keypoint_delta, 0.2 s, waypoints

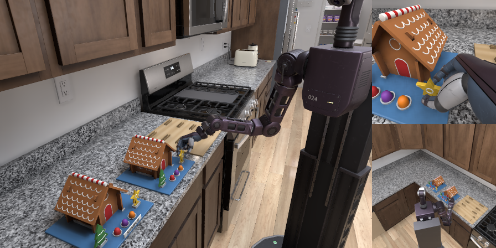R -25 577 964, -31 75 -59, -90 -3 44, 12, tips 12 22 104, 13 57 105, 6 37 57, -9 34 52, -18 33 47. Base. Camera 1544, -1 41 91, 100 1 0

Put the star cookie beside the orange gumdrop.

R500499500497500503505500499t500500500i500500500m500498504r500500502l500500500 B500500500
